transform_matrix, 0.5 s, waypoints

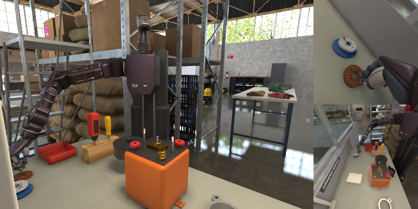R 541 -372 35, 0 -1 -100, 98 -19 0, 1, tips 12 31 105, 20 43 106, 6 47 105, -8 34 53, -18 33 48. Base. Camera 1028 301 409, -96 -22 -18, -22 98 0
matrix: 0.194 0.981 -0.001 0.541 0.981 -0.194 -0.007 -0.372 -0.007 0.000 -1.000 0.035; gripper: 0.001; thumb: 0.012 0.031 0.105; index: 0.020 0.043 0.106; middle: 0.006 0.047 0.105; ring: -0.008 0.034 0.053; little: -0.018 0.033 0.048
base: 0.000 0.000 0.000

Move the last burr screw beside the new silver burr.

matrix: 0.193 0.981 -0.001 0.561 0.981 -0.193 -0.006 -0.356 -0.006 0.000 -1.000 0.066; gripper: 0.000; thumb: 0.013 0.036 0.104; index: 0.020 0.044 0.106; middle: 0.006 0.045 0.104
